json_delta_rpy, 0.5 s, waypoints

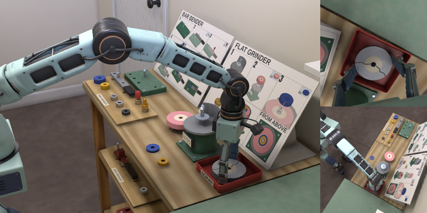R 665 -162 21, 1 0 -100, -74 -67 0, 99. Base. Camera 47 -1066 798, 36 81 -46, 91 -41 -2

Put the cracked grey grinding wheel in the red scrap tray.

{"arm": {"position": {"x": 0.0, "y": -0.1, "z": -0.9}, "rotation": {"roll": 0.1, "pitch": 0.0, "yaw": 0.0}, "grip": 0.81}, "base": {"forward": -0.1, "left": 0.1, "turn_left": 0.0}}
